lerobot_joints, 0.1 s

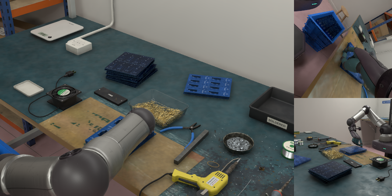R joints 91 58 87 121 -24 51 -93, 389 -38 13, 26 2 -97, -7 100 1, 0, tips 33 78 94, 29 110 121, 5 40 64, -10 37 59, -22 38 54. Torso joints 474. Base. Camera -263 -746 821, 63 57 -53, 67 -74 -1
{"j1.pos": 90.6, "j2.pos": 58.1, "j3.pos": 87.1, "j4.pos": 121.1, "j5.pos": -23.8, "j6.pos": 50.9, "j7.pos": -93.1, "grip.pos": 0, "thumb_x.pos": 32.6, "thumb_y.pos": 78.0, "thumb_z.pos": 94.3, "index_x.pos": 28.6, "index_y.pos": 110.4, "index_z.pos": 120.5, "middle_x.pos": 5.5, "middle_y.pos": 40.3, "middle_z.pos": 64.1, "ring_x.pos": -9.8, "ring_y.pos": 37.4, "ring_z.pos": 58.9, "little_x.pos": -21.9, "little_y.pos": 37.5, "little_z.pos": 54.4, "t1.pos": 473.9, "forward.pos": 0.0, "left.pos": 0.0, "turn_left.pos": 0.0}

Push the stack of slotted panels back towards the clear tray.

{"j1.pos": 90.3, "j2.pos": 57.8, "j3.pos": 87.2, "j4.pos": 120.7, "j5.pos": -23.8, "j6.pos": 51.0, "j7.pos": -92.9, "grip.pos": 0, "thumb_x.pos": 32.5, "thumb_y.pos": 78.5, "thumb_z.pos": 94.5, "index_x.pos": 29.5, "index_y.pos": 108.4, "index_z.pos": 121.5, "middle_x.pos": 5.4, "middle_y.pos": 40.7, "middle_z.pos": 64.1, "ring_x.pos": -9.8, "ring_y.pos": 37.5, "ring_z.pos": 59.2, "little_x.pos": -21.7, "little_y.pos": 37.5, "little_z.pos": 54.3, "t1.pos": 473.9, "forward.pos": 0.0, "left.pos": 0.1, "turn_left.pos": 0.0}
